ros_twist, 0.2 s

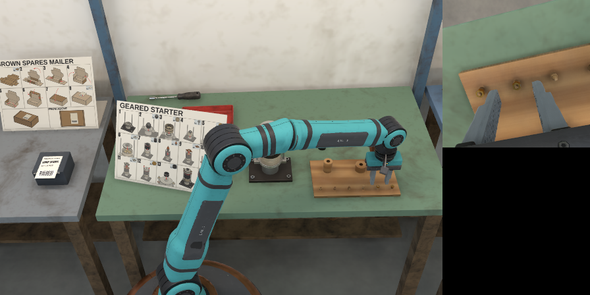R 44 -755 54, 0 0 -100, 35 94 0, 39. Base. Camera -961 81 1391, 71 -20 -68, -33 -94 -7

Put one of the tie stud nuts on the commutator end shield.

twist: {linear: {x: 0.001, y: 0.001, z: -0.048}, angular: {x: 0.01, y: 0.01, z: 0.01}}
gripper: {position: 0.024}
cmd_vel: {linear: {x: 0.000, y: 0.000}, angular: {z: 0.00}}
